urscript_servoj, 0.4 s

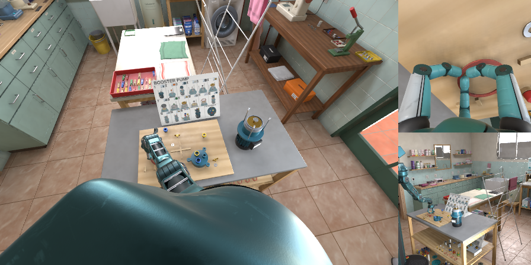R joints -68 33 39 15 -34 157, 266 491 10, 0 0 -100, -16 -99 0, 10, tips 0 -15 136, 11 6 135, -11 6 136. Torso joints 764. Base. Head 34 57. Camera 88 39 866, 45 31 -84, 56 -83 0
servoj([-1.1783, 0.5843, 0.6777, 0.2676, -0.5938, 2.7414])
rq_move(238)
set_thumb([0.000, -0.015, 0.136])
set_index([0.011, 0.006, 0.135])
set_middle([-0.011, 0.006, 0.136])
set_torso([0.764])
set_base([0.000, 0.000, 0.0000])
set_head([0.5995, 0.9989])

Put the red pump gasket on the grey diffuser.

servoj([-1.1766, 0.5478, 0.8041, 0.2389, -0.6810, 2.7764])
rq_move(255)
set_thumb([0.000, -0.012, 0.135])
set_index([0.008, 0.004, 0.133])
set_middle([-0.008, 0.004, 0.134])
set_base([0.000, 0.000, 0.0003])
